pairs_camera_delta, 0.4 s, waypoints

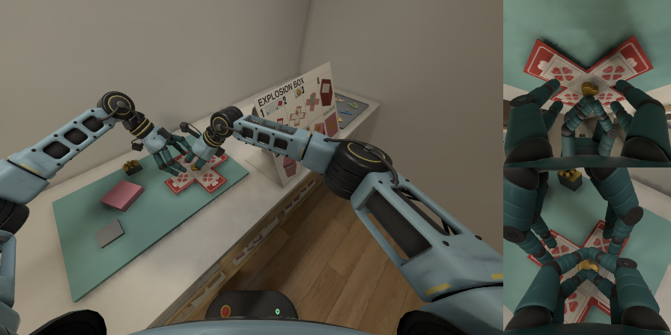R -200 -25 574, -63 42 66, 18 -74 64, 0, tips 19 -2 130, 19 7 131, -19 5 130, -19 -5 130. L -234 -24 568, 49 58 65, 1 -75 66, 78, tips 18 48 132, 19 -46 132, -19 -46 132, -19 45 132. Base. Camera 1281, 0 -66 -75

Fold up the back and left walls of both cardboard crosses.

R: position x=+0 y=+4 z=+4 rotation rx=-0.2 ry=+0.0 rz=+0.5 thumb thumb_x=+0 thumb_y=+25 thumb_z=-17 index index_x=+0 index_y=-38 index_z=-31 middle middle_x=+0 middle_y=-36 middle_z=-29 ring ring_x=+0 ring_y=+36 ring_z=-29 | L: position x=-24 y=-3 z=-1 rotation rx=-0.1 ry=-5.2 rz=+4.5 grip=+22 thumb thumb_x=+0 thumb_y=+11 thumb_z=-1 index index_x=+0 index_y=-12 index_z=-2 middle middle_x=+0 middle_y=-13 middle_z=-1 ring ring_x=+0 ring_y=+14 ring_z=-1 | base forward=+0 left=+0 turn_left=+0.0
